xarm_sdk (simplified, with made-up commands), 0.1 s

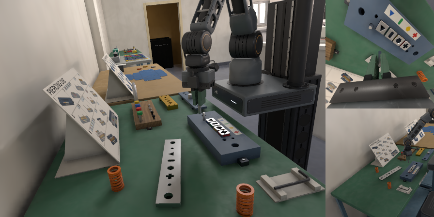R 366 228 138, 0 -1 -100, -71 70 -1, 8. Base. Camera 592 870 371, -14 -93 -34, -98 19 -11
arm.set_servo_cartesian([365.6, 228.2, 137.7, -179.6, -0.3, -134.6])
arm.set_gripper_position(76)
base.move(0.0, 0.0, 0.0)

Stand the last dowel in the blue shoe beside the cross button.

arm.set_servo_cartesian([345.7, 287.9, 124.6, -180.0, -0.1, -134.6])
arm.set_gripper_position(0)
